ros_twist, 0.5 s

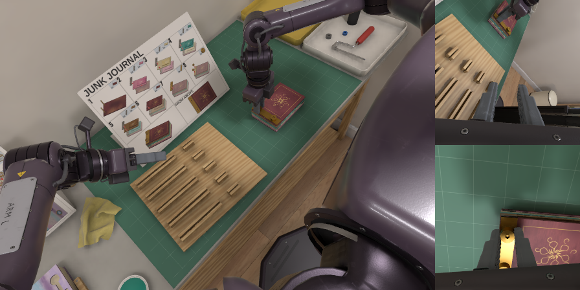R 473 -236 59, 0 0 -100, 10 -99 0, 18. L 496 133 250, -32 -76 -57, -71 -21 67, 26. Base. Camera 118 250 831, 41 -33 -85, -77 -63 -13

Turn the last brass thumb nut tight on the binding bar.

right_twist: {linear: {x: 0.000, y: 0.000, z: 0.000}, angular: {x: 0.00, y: 0.00, z: -0.62}}
right_gripper: {position: 0.033}
left_twist: {linear: {x: 0.000, y: 0.000, z: 0.000}, angular: {x: 0.00, y: 0.00, z: 0.00}}
left_gripper: {position: 0.026}
cmd_vel: {linear: {x: 0.000, y: 0.000}, angular: {z: 0.000}}
